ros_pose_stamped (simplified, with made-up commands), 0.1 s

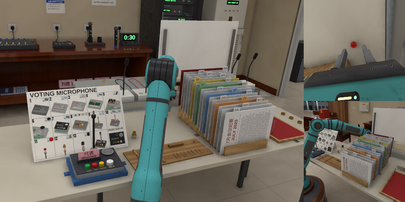R 847 -195 50, 0 0 -100, 97 26 0, 46. Base. Camera -781 103 737, 92 -12 -37, -10 -99 7
pose: {position: {x: 0.8474, y: -0.1954, z: 0.0500}, orientation: {x: -0.609, y: -0.793, z: -0.001, w: 0.002}}
gripper: {position: 0.0461}
base: {forward: 0.0000, left: 0.0000, turn_left: 0.000}

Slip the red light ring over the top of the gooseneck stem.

pose: {position: {x: 0.8442, y: -0.1946, z: 0.0366}, orientation: {x: -0.581, y: -0.814, z: -0.001, w: -0.002}}
base: {forward: 0.0000, left: 0.0001, turn_left: 0.000}
